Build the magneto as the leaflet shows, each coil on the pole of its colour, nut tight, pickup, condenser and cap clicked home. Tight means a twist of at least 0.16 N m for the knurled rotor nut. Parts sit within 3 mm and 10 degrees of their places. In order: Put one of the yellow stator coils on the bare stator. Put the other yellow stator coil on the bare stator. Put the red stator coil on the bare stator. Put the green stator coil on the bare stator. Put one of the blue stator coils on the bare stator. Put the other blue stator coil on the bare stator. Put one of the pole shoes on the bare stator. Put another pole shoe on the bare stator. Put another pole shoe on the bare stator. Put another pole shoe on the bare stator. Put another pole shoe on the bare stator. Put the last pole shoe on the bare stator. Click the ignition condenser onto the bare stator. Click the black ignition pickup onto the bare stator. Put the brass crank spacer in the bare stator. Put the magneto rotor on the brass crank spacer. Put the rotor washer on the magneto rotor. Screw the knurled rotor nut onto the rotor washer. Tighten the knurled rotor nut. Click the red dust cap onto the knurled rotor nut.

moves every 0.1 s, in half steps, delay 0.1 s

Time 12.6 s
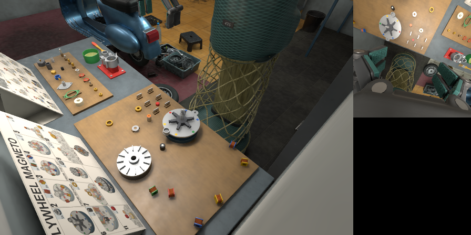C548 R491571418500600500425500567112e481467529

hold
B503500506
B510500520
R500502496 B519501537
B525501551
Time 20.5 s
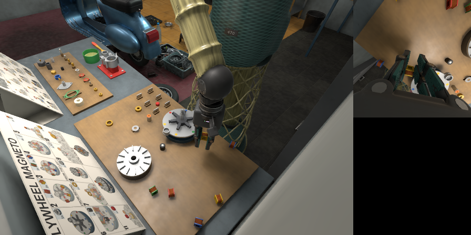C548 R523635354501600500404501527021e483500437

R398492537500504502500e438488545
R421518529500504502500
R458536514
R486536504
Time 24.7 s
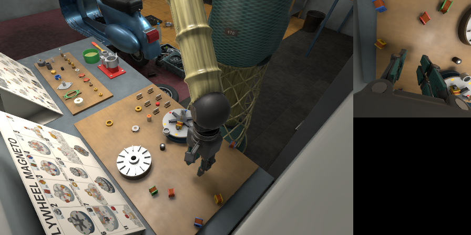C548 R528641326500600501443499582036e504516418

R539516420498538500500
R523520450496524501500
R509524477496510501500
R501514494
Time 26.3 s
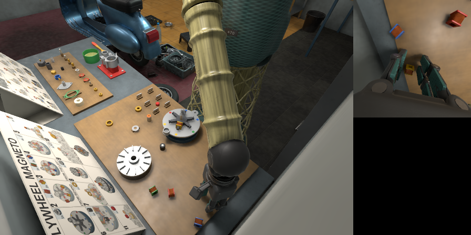C548 R534653310500600500473500596036e515531409

R500500502500500500464
hold
hold
hold
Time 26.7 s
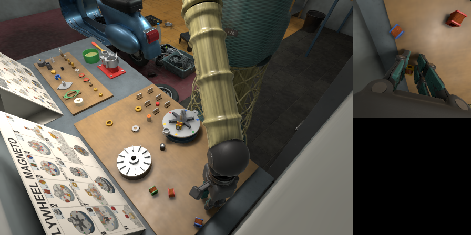C548 R534653310500600500473500596021e515531409

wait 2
R500482500
R497464507e490476512
R477456536
R455458567500502500500
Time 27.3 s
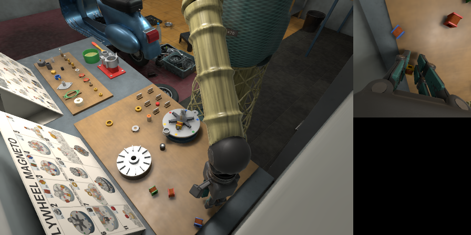C548 R533649311500600500473500596021e512525412

R439462585
R437470594502502500500e447422554
R435474596e445428556
R435474596502502500500e450432558
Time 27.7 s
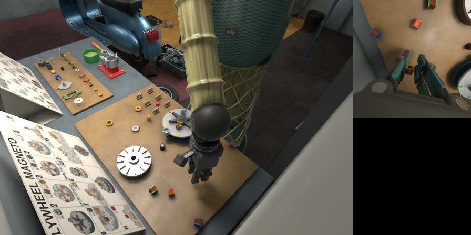C548 R519641332500600499474501597021e502507424

R435472596e452434561
R437472596502502500500e454440563
R435474596e455444565
R435476596502504500500e457448567
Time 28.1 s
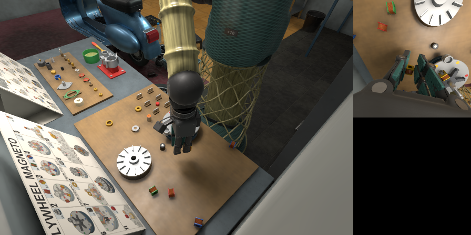C548 R508636351500600499476501597021e492493439

R435474596e457450569
R437478594e459456566
R450504576502502502500e467478541
R465532551e479502511
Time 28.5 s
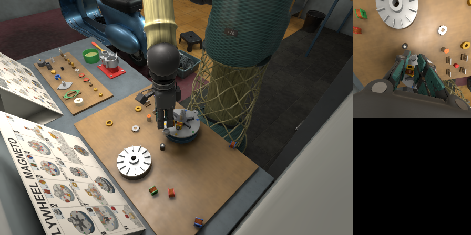C548 R494631371500600499477501597021e484484452

R483542525e493514491
R495534507502500500500e500516484
R500520500
R500510500
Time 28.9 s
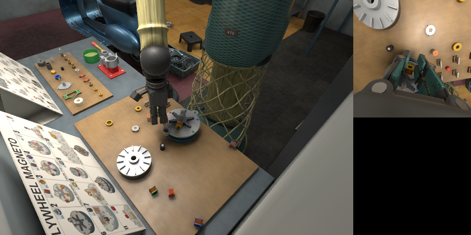C548 R491639376500600500478500598021e483487450

hold
R500502500
hold
R502500500
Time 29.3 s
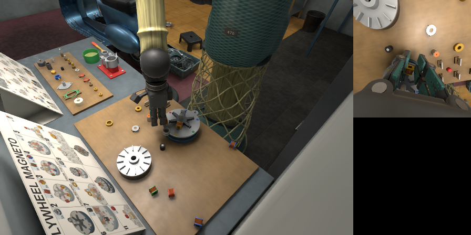C548 R491640376500600500478500598021e483487449

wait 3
R502508502
R504514501
R506512501
R510506503
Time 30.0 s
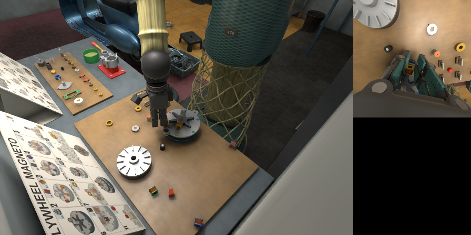C548 R492642376500600500478500598021e484488448

R515504504
R519504503
R523504505
R525504507
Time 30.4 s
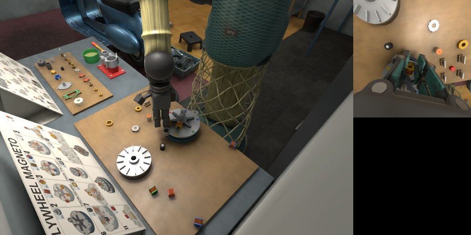C548 R495642377500600500478500598021e486487447

R525502507
R521502505
R513502504
hold
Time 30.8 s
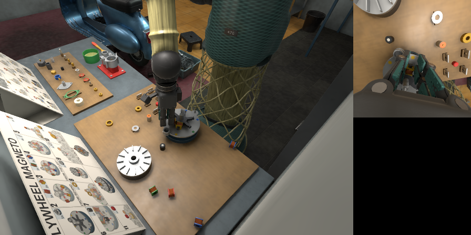C548 R499642378500600500478500598021e489486447

hold
R502502502500500500510
R500500500500500500507
hold
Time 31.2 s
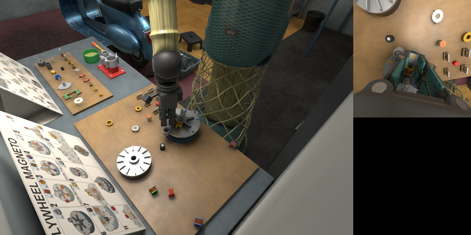C548 R499642378500600500478500598029e489486447

hold
hold
hold
hold
R502480500
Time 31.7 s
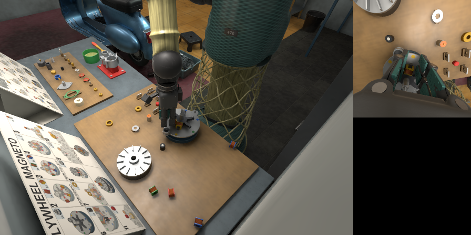C548 R499642378500600500478500598028e489486447

R503462493500500500508
R510468460500502500500e498502498
R517488419500506500500e505528465
R523508392502508500500e516548443
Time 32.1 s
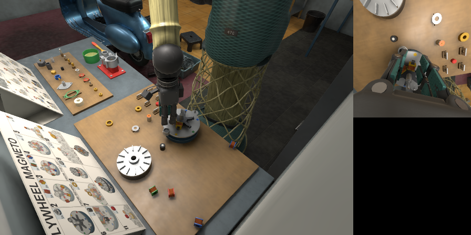C548 R501636372500600500479500598036e490487446

R526516381500506500500e523558434
R528518383498506500500e527564432
R526516385498508500500e529566433
R526518383498508500500e529572435
